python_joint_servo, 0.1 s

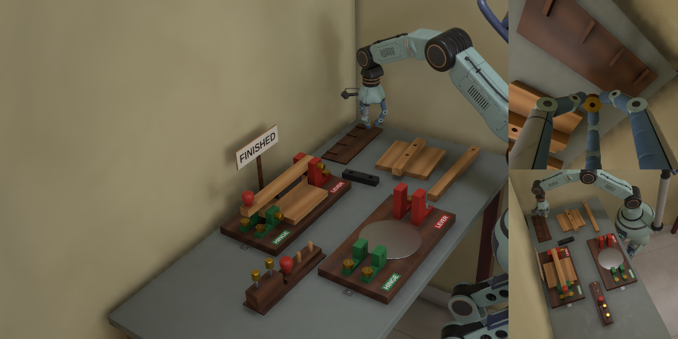R joints 35 39 67 7 64 61, 488 -354 84, 1 -1 -100, -16 -99 1, 21, tips 0 -19 146, 16 9 146, -15 9 146. Torso joints 181. Base. Camera 65 1613 1150, 35 -78 -52, -93 -36 -9
arm.servo_j([0.618, 0.681, 1.178, 0.119, 1.123, 1.071])
arm.gripper.move(0.021)
arm.move_thumb(0.000, -0.019, 0.146)
arm.move_index(0.016, 0.009, 0.146)
arm.move_middle(-0.015, 0.009, 0.146)
torso.move(0.181)
base.move(0.000, 0.000, 0.000)

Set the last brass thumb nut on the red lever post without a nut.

arm.servo_j([0.616, 0.677, 1.182, 0.117, 1.122, 1.074])
arm.gripper.move(0.006)
arm.move_thumb(0.000, -0.007, 0.141)
arm.move_index(0.002, 0.000, 0.138)
arm.move_middle(-0.001, -0.001, 0.137)
base.move(-0.002, 0.003, 0.000)
